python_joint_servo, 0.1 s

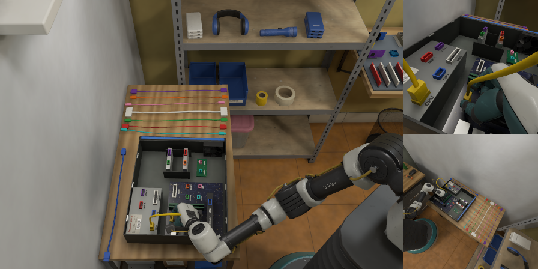R joints 11 21 64 -30 -80 139, 397 -560 42, 34 -37 -86, -63 -78 8, 4, tips 20 34 123, 16 62 125, 7 45 63, -10 43 56, -22 42 51. Torso joints 445. Base. Camera 614 -118 1215, -37 -46 -81, -78 62 0
arm.servo_j([0.196, 0.372, 1.120, -0.519, -1.405, 2.430])
arm.gripper.move(0.004)
arm.move_thumb(0.020, 0.034, 0.123)
arm.move_index(0.016, 0.062, 0.125)
arm.move_middle(0.007, 0.045, 0.063)
arm.move_ring(-0.010, 0.043, 0.056)
arm.move_little(-0.022, 0.042, 0.051)
torso.move(0.445)
base.move(0.000, 0.000, 0.000)

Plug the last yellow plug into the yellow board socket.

arm.servo_j([0.189, 0.365, 1.121, -0.521, -1.420, 2.429])
arm.gripper.move(0.000)
arm.move_thumb(0.021, 0.071, 0.104)
arm.move_index(0.023, 0.023, 0.102)
arm.move_ring(-0.011, 0.043, 0.056)
arm.move_little(-0.021, 0.041, 0.051)
